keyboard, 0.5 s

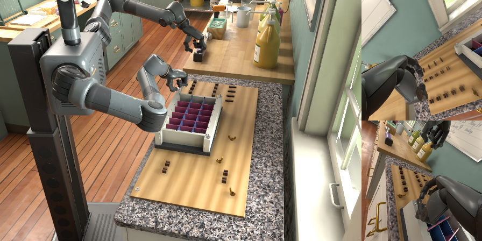R -4 766 1433, 16 98 12, 78 -20 59, 4, tips 18 30 108, 25 57 109, 6 45 65, -13 42 58. L 73 657 1607, 0 100 0, -99 0 11, 9, tips 17 -29 108, 25 -64 109, 6 -44 75, -13 -40 67. Base. Camera 874, 0 55 84, 100 0 0

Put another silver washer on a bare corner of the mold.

R> d2 f5 w1 x3
